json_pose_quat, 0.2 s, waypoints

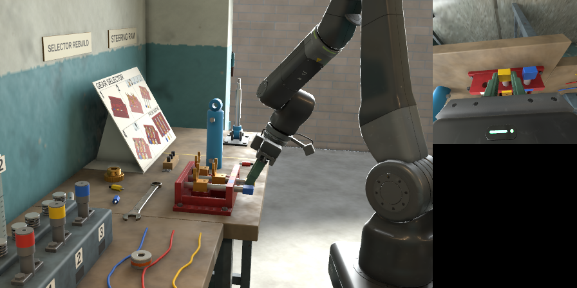R 352 -281 60, 44 -4 -90, 9 100 0, 26. Base. Camera 389 910 477, 4 -96 -27, -100 -5 3
{"arm": {"position": [0.352, -0.281, 0.060], "rotation": [0.227, 0.045, 0.973, -0.011], "gripper": 0.026}, "base": [0.000, 0.000, 0.000]}

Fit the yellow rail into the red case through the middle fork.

{"arm": {"position": [0.353, -0.281, 0.060], "rotation": [0.229, 0.045, 0.972, -0.014], "gripper": 0.038}}
